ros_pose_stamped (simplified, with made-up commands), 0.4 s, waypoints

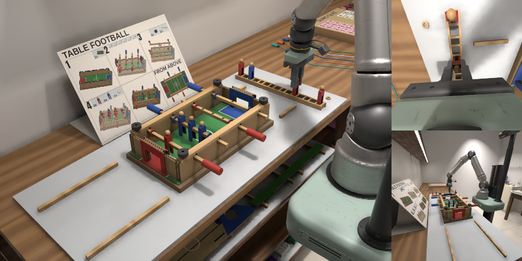R 394 -283 68, 0 0 -100, 2 100 0, 19. Base. Camera -186 817 715, 57 -59 -57, -74 -67 -4
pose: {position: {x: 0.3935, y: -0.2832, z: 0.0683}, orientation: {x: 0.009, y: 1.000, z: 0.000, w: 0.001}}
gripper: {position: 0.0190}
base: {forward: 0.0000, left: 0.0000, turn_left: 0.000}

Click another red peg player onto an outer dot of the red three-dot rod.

pose: {position: {x: 0.3947, y: -0.2795, z: 0.0988}, orientation: {x: 0.008, y: 1.000, z: 0.000, w: 0.003}}
gripper: {position: 0.0000}
base: {forward: 0.0001, left: 0.0005, turn_left: 0.000}
